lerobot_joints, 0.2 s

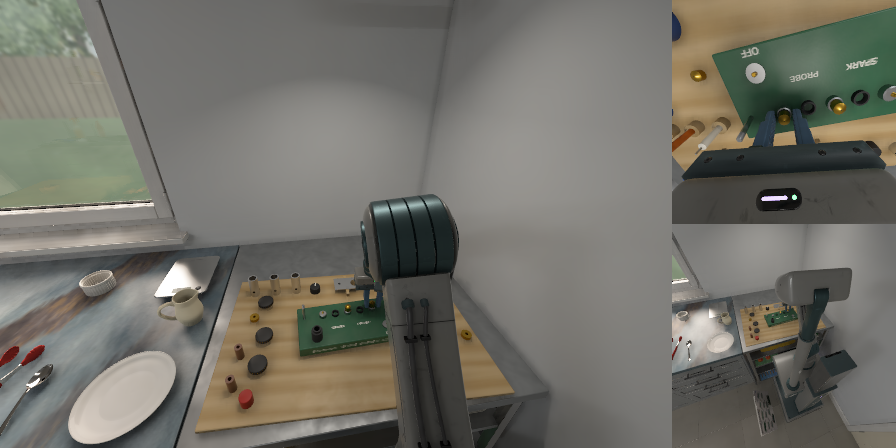R joints -10 25 -20 105 10 51 -9, 543 -50 969, 1 -1 -100, 9 100 -1, 25. Torso joints 500. Base. Camera 14 137 1539, 87 -13 -48, -14 -99 0
{"j1.pos": -9.7, "j2.pos": 24.8, "j3.pos": -19.6, "j4.pos": 105.3, "j5.pos": 10.1, "j6.pos": 51.0, "j7.pos": -9.5, "grip.pos": 22, "t1.pos": 500.1, "forward.pos": 0.0, "left.pos": 0.0, "turn_left.pos": 0.0}

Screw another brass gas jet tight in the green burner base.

{"j1.pos": -3.7, "j2.pos": 24.3, "j3.pos": -12.0, "j4.pos": 104.9, "j5.pos": 6.2, "j6.pos": 51.3, "j7.pos": -37.7, "grip.pos": 22, "t1.pos": 500.1, "forward.pos": 0.0, "left.pos": 0.0, "turn_left.pos": 0.0}
